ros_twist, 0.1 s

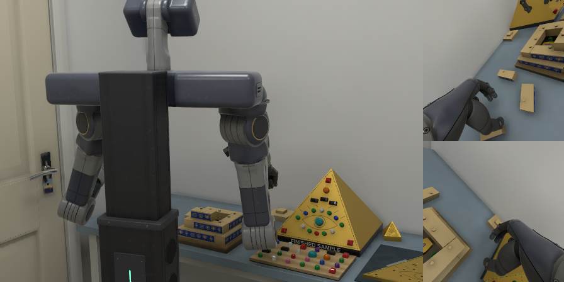R 442 -172 932, 0 0 -100, 100 -1 0, 42, tips 15 18 124, 24 75 125, 6 75 125, -10 41 66, -22 39 59. L 458 228 902, -1 0 -100, -79 61 0, 44, tips 15 -17 124, 23 -77 125, 7 -77 125, -10 -40 66, -21 -39 59. Base. Camera -1164 -520 1423, 94 30 -18, 30 -95 -2

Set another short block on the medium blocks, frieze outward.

right_twist: {linear: {x: 0.000, y: 0.000, z: 0.000}, angular: {x: 0.00, y: 0.00, z: 0.00}}
right_gripper: {position: 0.042}
right_thumb: {thumb_x: 0.000, thumb_y: 0.000, thumb_z: 0.000}
right_index: {index_x: 0.000, index_y: 0.000, index_z: 0.000}
right_middle: {middle_x: 0.000, middle_y: 0.000, middle_z: 0.000}
right_ring: {ring_x: 0.000, ring_y: 0.000, ring_z: 0.000}
right_little: {little_x: 0.000, little_y: 0.000, little_z: 0.000}
left_twist: {linear: {x: 0.096, y: 0.195, z: -0.110}, angular: {x: 0.00, y: 0.02, z: -0.36}}
left_gripper: {position: 0.044}
left_thumb: {thumb_x: 0.000, thumb_y: 0.000, thumb_z: 0.000}
left_index: {index_x: 0.000, index_y: 0.000, index_z: 0.000}
left_middle: {middle_x: 0.000, middle_y: 0.000, middle_z: 0.000}
left_ring: {ring_x: 0.000, ring_y: 0.000, ring_z: 0.000}
left_little: {little_x: 0.000, little_y: 0.000, little_z: 0.000}
cmd_vel: {linear: {x: 0.000, y: 0.000}, angular: {z: 0.00}}
